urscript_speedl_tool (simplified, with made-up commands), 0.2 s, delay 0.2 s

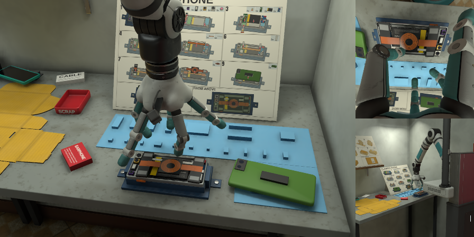R -38 419 539, 0 100 0, -48 0 88, 76, tips 0 -46 147, 110 -36 132, 27 37 146, -27 37 147, -111 -36 131. Base. Camera 485, -2 57 82, 100 4 0

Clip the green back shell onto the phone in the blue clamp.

speedl(in_tool([-0.139, -0.138, 0.012, 0.00, 0.00, 0.75]), a=5)
rq_move(167)
set_thumb([0.000, 0.035, -0.043])
set_index([0.000, 0.000, 0.000])
set_middle([-0.020, -0.026, -0.043])
set_ring([0.020, -0.031, -0.043])
set_little([0.000, 0.000, 0.000])
set_base([0.000, 0.000, 0.00])
